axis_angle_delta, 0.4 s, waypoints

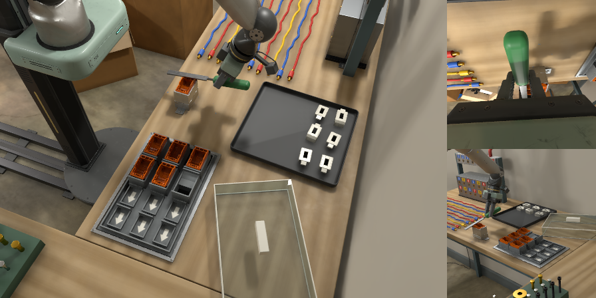R 522 4 90, -41 0 -91, -1 -100 0, 26. Base. Camera 774 -690 814, -19 54 -82, 94 35 2

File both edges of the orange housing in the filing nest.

position: -2.8 -0.5 -0.2; rotation: -0.05 -0.99 0.13 2.2; gripper: 2.0
base: 0.0 0.0 0.0
